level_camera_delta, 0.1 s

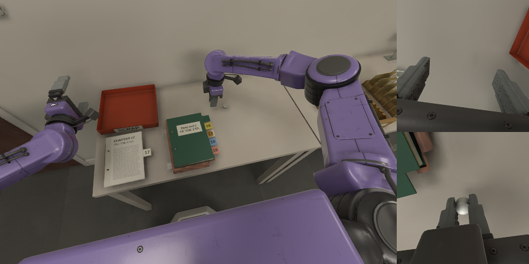R 65 611 504, 0 100 -1, -15 1 99, 20. L -396 423 383, -21 15 97, 3 99 -14, 94. Base. Head -12 60. Camera 684, 0 87 50, 100 0 0

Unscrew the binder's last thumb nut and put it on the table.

R507543511501568500480 L500500500 B500500500
